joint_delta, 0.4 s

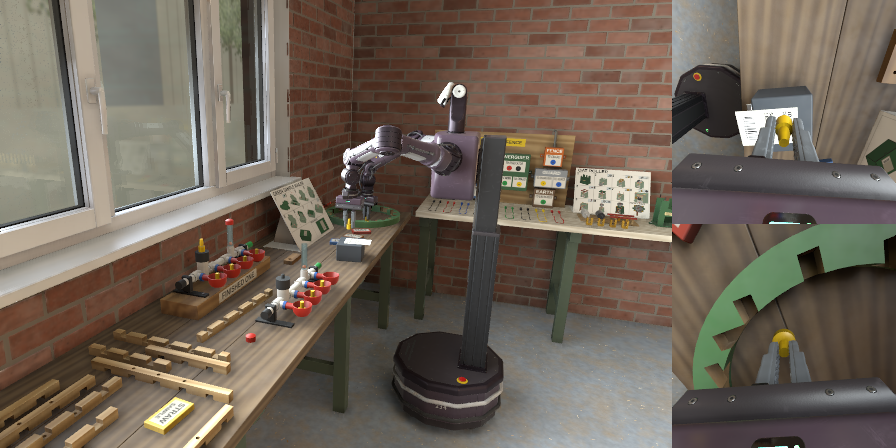R joints 96 48 -126 78 -59 10 -132, 525 -362 39, 0 0 -100, 96 -28 0, 11. L joints 119 52 -129 113 -69 10 55, 443 257 162, 0 0 -100, 100 -2 0, 20. Torso joints 734. Base. Camera -91 2093 692, 30 -92 -27, -95 -31 2

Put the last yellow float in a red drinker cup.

R529514505523472501502489 L500500500500500500500480 B500500500
